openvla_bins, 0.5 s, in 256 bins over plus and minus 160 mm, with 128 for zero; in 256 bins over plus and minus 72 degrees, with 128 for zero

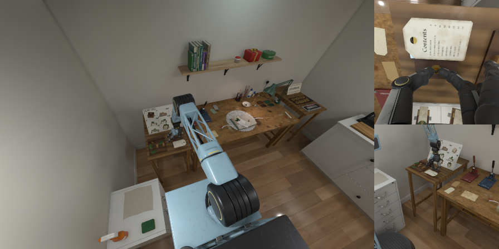R -106 144 1385, 0 66 75, -96 23 -19, 9, tips 0 -18 176, 30 114 166, 0 14 178, -30 114 165. Base. Camera 2043, 0 -66 -75

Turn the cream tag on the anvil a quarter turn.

128 128 128 128 128 128 21 128 124 129 128 128 128 128 134 130 128 128 128 128 128 128
